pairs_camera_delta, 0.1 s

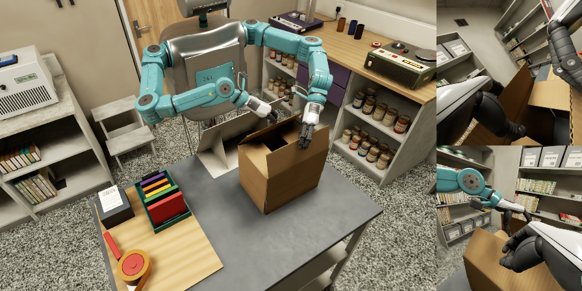R 202 -105 1037, 53 35 77, 64 42 -64, 6, tips 15 35 125, 21 58 125, 4 54 124. L 296 -17 968, -16 87 46, 21 -42 88, 68, tips 15 -7 125, 20 -92 125, 4 -87 125. Base. Camera 972, -7 -72 -69

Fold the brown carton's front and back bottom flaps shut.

R: position x=+11 y=+30 z=+4 rotation rx=-0.1 ry=+0.2 rz=+0.1 grip=+3 thumb thumb_x=+0 thumb_y=+0 thumb_z=+0 index index_x=+0 index_y=-1 index_z=+0 middle middle_x=-1 middle_y=+6 middle_z=+2 | L: position x=-10 y=-7 z=+17 rotation rx=+3.7 ry=+1.3 rz=+0.1 grip=-3 thumb thumb_x=+0 thumb_y=+0 thumb_z=+0 index index_x=+2 index_y=+6 index_z=+0 | base forward=+0 left=+0 turn_left=+0.0
